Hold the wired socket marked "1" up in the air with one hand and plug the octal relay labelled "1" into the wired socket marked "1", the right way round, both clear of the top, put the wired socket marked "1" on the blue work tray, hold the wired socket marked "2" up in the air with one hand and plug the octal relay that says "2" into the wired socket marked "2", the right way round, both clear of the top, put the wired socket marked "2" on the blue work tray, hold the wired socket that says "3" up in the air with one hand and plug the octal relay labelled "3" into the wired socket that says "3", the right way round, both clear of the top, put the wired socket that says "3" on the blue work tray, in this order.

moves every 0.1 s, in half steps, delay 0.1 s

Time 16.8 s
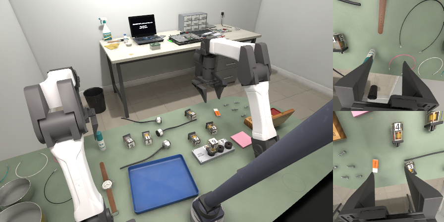C536 R552624439498600502409499459075 L419629377501600500409501458075

hold
R484504487 L509480495500494504500
R459508468500500504500 L524450488503486510500
R440514447503502503500 L542428493505476513500
R429514432507504503500 L560422505511468511481
R423512423513506505500 L571440527512464503500
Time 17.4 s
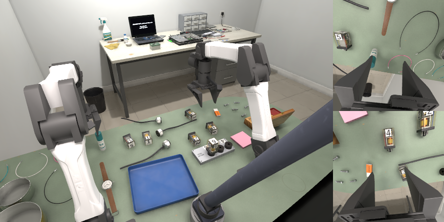C536 R540628427497600502408498460075 L428619377497600502418498443056

R422512421515508506500 L577466544510464491500
R422512421519508508500 L577486564511464483500
R424512421522510509500 L577500581511466479500
R429510425525510512500 L577512588508466480500
R434510434525510512500 L578518590504466480500
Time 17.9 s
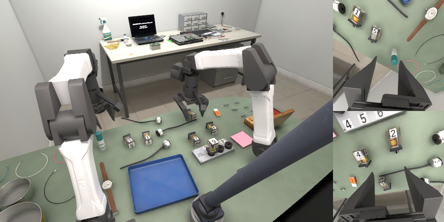C536 R522632409492599515406498466075 L444616391507599510437512424056

R441508448523508512500 L581522583499464480500
R457504463520506510500 L578526573493464484500
R471498475514504508500 L574530573496462490500
L569536585500460494500
R494494498 L569542589502460494500
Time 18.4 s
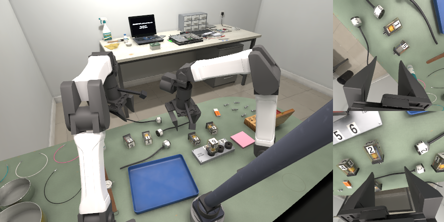C536 R513634400489596527405497470075 L462622410513598512466516407056

L572548588502460494500
R497494503 L575550585502462494500
L579550582502462494500
L577550577503464493500
L569548565503468493500
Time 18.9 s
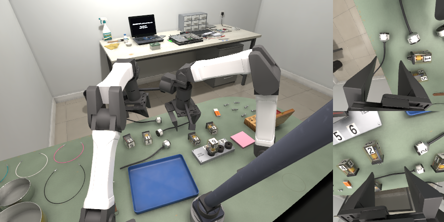C536 R513634400489596527405497470075 L482633430515597519501519402056

L555540551503476493500
L543532537504482495500
L529522525503490497500
hold
L508518507498498499500
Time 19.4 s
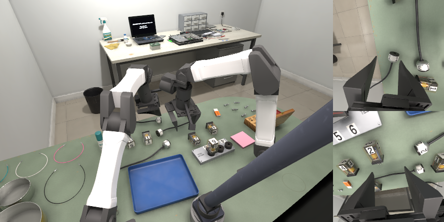C536 R513634400489596527405497470075 L489637436517596523512521403056

L504516506
hold
hold
L499518497498500499500
L491534490494502498500
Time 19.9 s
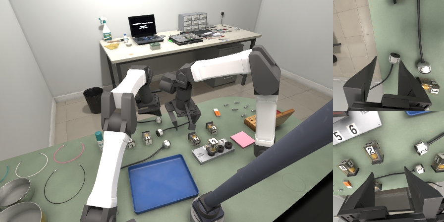C536 R513634400489596527405497470075 L488640437517596522512520403056

L491546481493504497500
L489540485
L492526494502500496500
L497510503
L498502506
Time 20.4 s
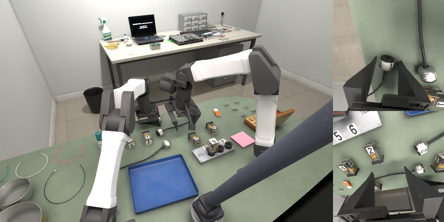C536 R513634400489596527405497470075 L487651433519597516511514402056

hold
hold
L498502506504502502460
L497502507504502502460
L496500509504500500460
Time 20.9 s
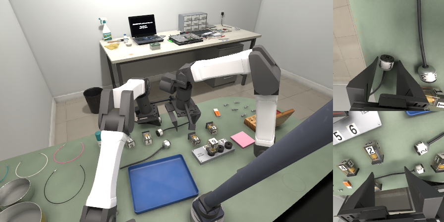C536 R513634400489596527405497470075 L487651433518597517511515402032

L499500508504500500468
R497494503 L498496504502502501500
R497496503503500503500 L497476492498506506500
R499496502501500503500 L493446484494510508500
L486414481497510501500
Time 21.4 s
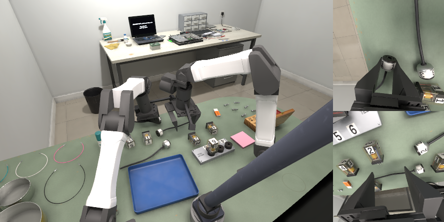C536 R513634400489596526405497470075 L487645431517597515507514401031

R497496501501500503485 L478400476503512493500
L463406470509514484500
L443404470518516477500
L429402469526516474500
L423406466530514474500
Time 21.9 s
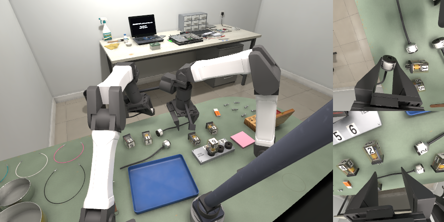C536 R513634400489596527405497470060 L476627425531593519499520402031

R493496501502500501500 L422418459533514477500
R484498502 L422430453534512479500
R456500506500502500500 L422442448534508479500
R428504507501502498500 L421450444536504480500
R404506502501502498500 L427456442537500485500
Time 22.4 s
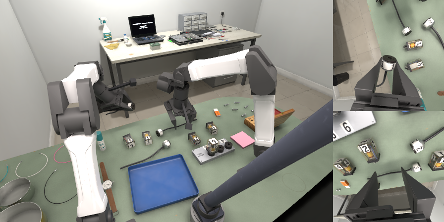C536 R506634401488596527405496470060 L455614414548579538498544410031

R398504495 L437462444535498488500
R397502492498502499500 L451468452530498491500
R403504493498502499500 L466474462525500493500
R417512492 L478480476519500497500
R431520493500500496500 L489484485
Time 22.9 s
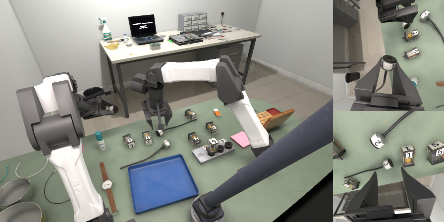C536 R479634401485595527405493471060 L443610403552567553504560420031

R452526496500500494500 L497486492509500499500
R470526499
R487520499
hold
hold
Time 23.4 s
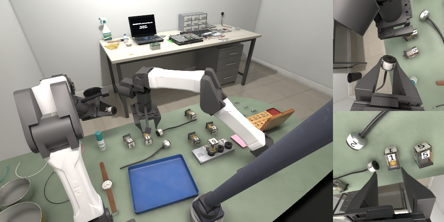C536 R473637401486595527405494470060 L443610403552566553504560420031

hold
hold
R496528498497500497500
R490548498492498499500
R484562491489496500500
R487566488489496500500
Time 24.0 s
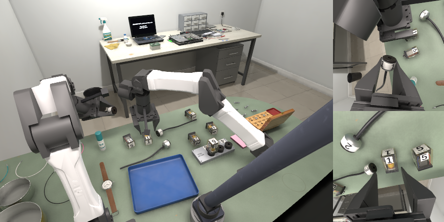C536 R470642400484596523405492469060 L443610403552566553504560420031

R493570495492498499500
R499572497
R503564499
R504552500
R500500500500500500500 L500500500500500500500
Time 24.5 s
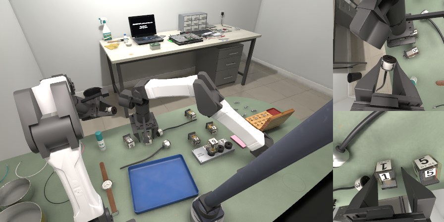C536 R469650399484596521405491469060 L443610403552567553504560420031

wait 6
L500500500
hold
L498500499500500500500
hold
hold
hold
L500500500
R500500500
hold
hold
R503488493507502503500
R503480486514502508500
R507478488516502509500
R501476492511502509500
R496478494508502507500
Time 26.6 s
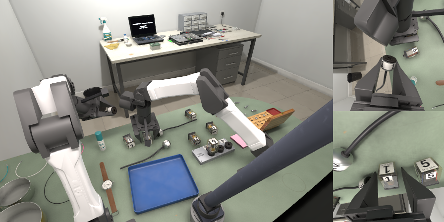C536 R471649397483594528405492470060 L443610403552567553504560420031

hold
hold
hold
R491480501504498506488
R489476500506496507460
R489476500506496507460
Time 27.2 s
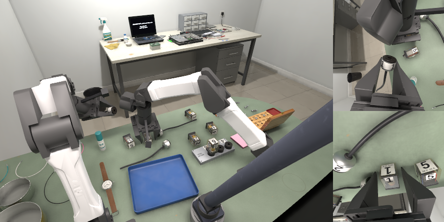C536 R471649396483594529405492469046 L443610403552567553504560420031

R491478501504498506465
hold
R491474501501498507500
R494450493494496508500 L500498500
R496426479485492511500 L503496499
R494410456475490518500
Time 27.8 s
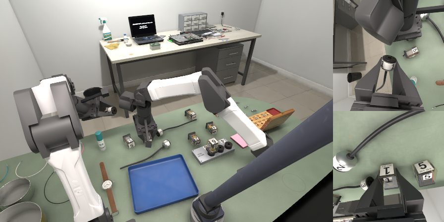C536 R471644393480596521407488466034 L444610403553567553504560420031

R495408439473492528500 L500496500
R502408432472494532500
R511414431472494532500
R514420428472492532500
R520428426473492530500 L503494499503500499500
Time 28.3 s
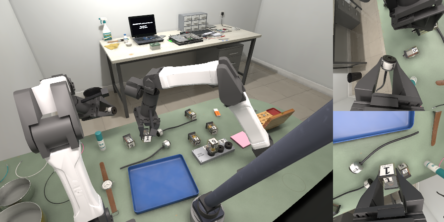C536 R472628379460592500413463467034 L444610403553567553504560420031

R524430426473492530500 L510490496
R527430424474490532500 L525486491508502497500
R532428427473490534500 L547480474513506495500
R538428429473488534500 L573476459520508493500
R544432434473486534500 L590474448525510493500
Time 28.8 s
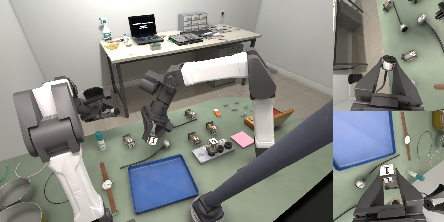C536 R480615362442579478426438472034 L451609399556562555504564423031

R550436436474486532500 L598474441525510493500
R555442438474484532500 L594478435525512493500
R558444442474484532500 L590480429527512492500
R562450448474484532500 L588484423529512492500
R564452455476484531500 L589484420531512493500
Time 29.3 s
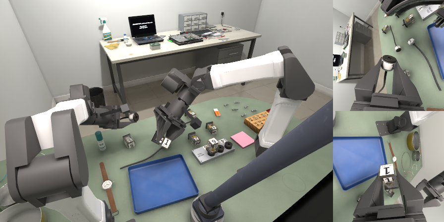C536 R493604348430557457446418480034 L473606383563548561501579438031

R566456460478482532500 L586488423533514494500
R565460462478480532500 L580492427530514495500
R557466465482482529500 L570496436526512494500
R546468471484484524500 L558494442522512494500
R532470481487486521500 L544496455516510493500
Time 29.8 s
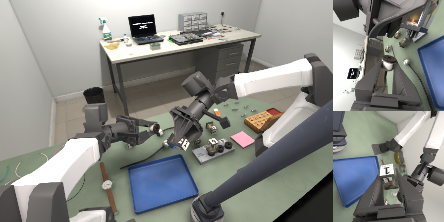C536 R508597340428533439468406488034 L492604364574528561499591459031

R518472488491490516500 L530494469513508495500
R509478493494494510500 L518498483
L507498494
hold
hold
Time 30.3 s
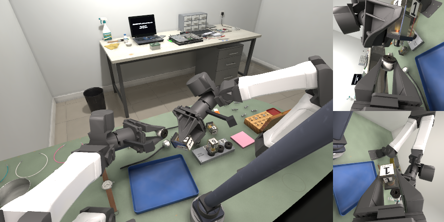C536 R509595339428529437471405490034 L496603361576525560500593462031

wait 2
R494488515506498507500
R483488530512498507500
R474484531511498509500
R475480518506498511500
hold
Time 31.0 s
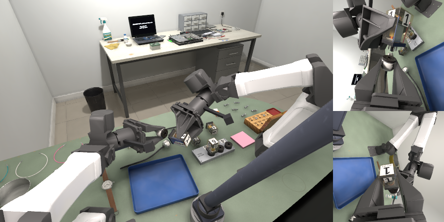C536 R505595344427531439474405484034 L496603361576525560500593462031

R492484503501498507500
hold
hold
R502494501498498504500
R504500502497498503500 L500496500500500500500
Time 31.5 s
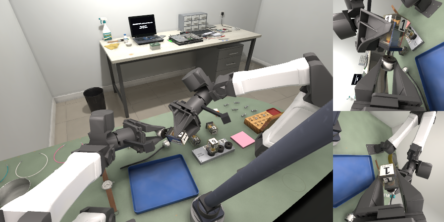C536 R505595344427530439474405483034 L496603361576525560500593462031

R498500506498498504500
R488496508500496504500
R483494510 L502494501503502499500
R483490510501498507500 L503492499
R492496510502502505500 L505492498503504499500
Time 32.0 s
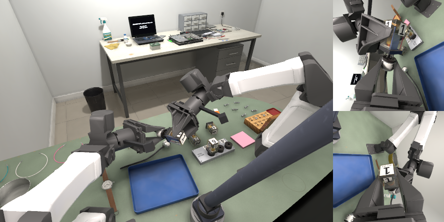C536 R504596345428530438474405484034 L495604361576526560500592461031

R496504509503504503500 L506492496
R493502517509504499500
R492498520512506496500 L507490494503506497500
R491484511506504502500
R491476501495504511500 L506490492
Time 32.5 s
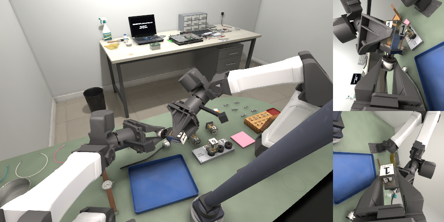C536 R504596346429533439471406482034 L495604361576526560500592461031

R489478495491504516500
R488488497493506517500 L508490490503508497500
R486498507501506507500
R481504520511508500500 L510488487503510497500
R474502531515512500500 L514484476504516495500
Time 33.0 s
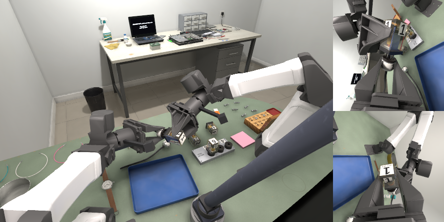C536 R504596345427529438474405485034 L495604361576526560499592461031

R468498541514516503500 L520480467503522493500
R465494542510518506500 L521480465
L521480465505522493500
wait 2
R478498528507516509500 L513486479502514494500
R488502519505512509500 L506492492501506498500
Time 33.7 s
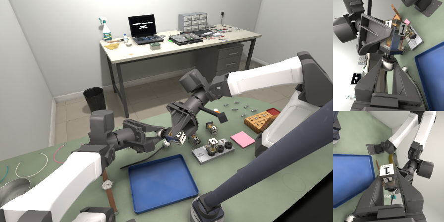C536 R504597346428531438473405484034 L495604361576526560499592461031

R490506520507510505500 L506492492501506498500
R489506521509510499500 L506492492
R494504515503508503500
R497502512496508509500 L506490490
R495502517498508506500
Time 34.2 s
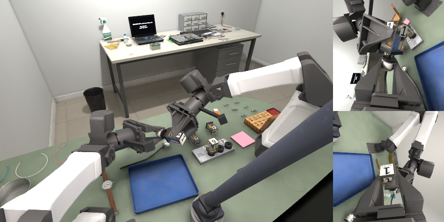C536 R504597346427529438476404484034 L495604362575526560500592461031

R491502522506510496500 L506490490503506497500
R485496520511508489500
R480488511512508492500 L506490492
R483486499506506502500
R488486493498504514500
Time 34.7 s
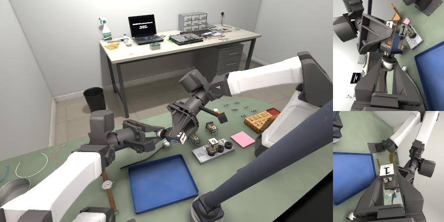C536 R504597346428534439471406482034 L495604362575526561500592461031

R493492497492506519500
R497498501493506517500
R496502509500504504500
R490504520508504497500 L508488490505508498500
R477498530512510498500 L515482480507514494500
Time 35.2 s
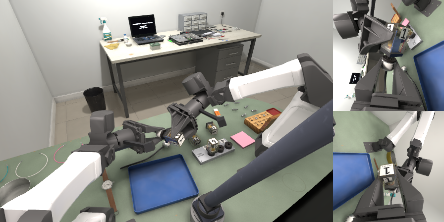C536 R503598346425527440477404486034 L495605361575527560499592460031

R463490537511516505500 L521478470506522492500
R462490534510518506500 L523478466
R465488533 L523480466505522493500
hold
hold
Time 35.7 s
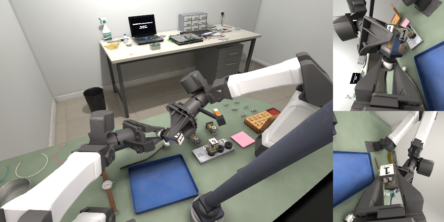C536 R502598347425530440475405484034 L495604361576526560500592460031

R453494552517532511500 L534474445503532488500
R438500572523546514500 L544466423501542483500
R426508595531554515500 L547460407501556477500
R414516620537558515500 L551456391502572473500
R403512642537564515500 L553446370507588473500
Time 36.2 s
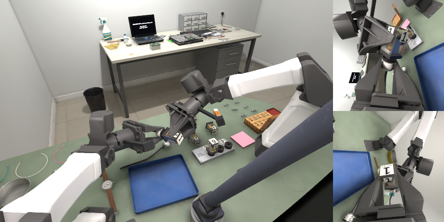C536 R501599348424531443475405482034 L495604361577525558501591459031

R392504659539572516500 L558438349510598471500
R387484670541586521500 L566432333508600471500
R384468682542600528500 L571426322505598467500
R384472688546608530500 L572420320506600464500
R386486693551608529500 L573416316507604462500
